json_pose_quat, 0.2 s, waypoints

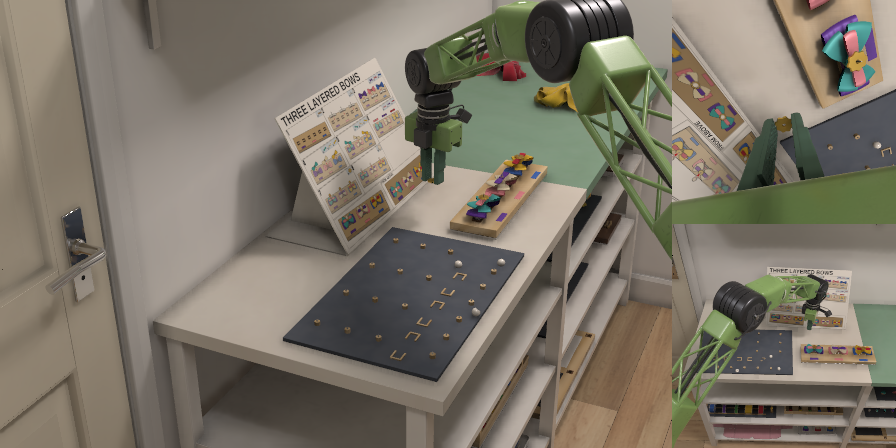R 1012 -326 84, 0 0 -100, -100 -8 0, 20. Base. Camera -187 1052 910, 66 -60 -45, -69 -72 -3
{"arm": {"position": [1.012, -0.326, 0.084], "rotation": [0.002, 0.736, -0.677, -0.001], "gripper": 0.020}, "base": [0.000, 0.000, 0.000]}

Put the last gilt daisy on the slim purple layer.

{"arm": {"position": [1.012, -0.327, 0.084], "gripper": 0.000}, "base": [0.000, -0.003, -0.023]}
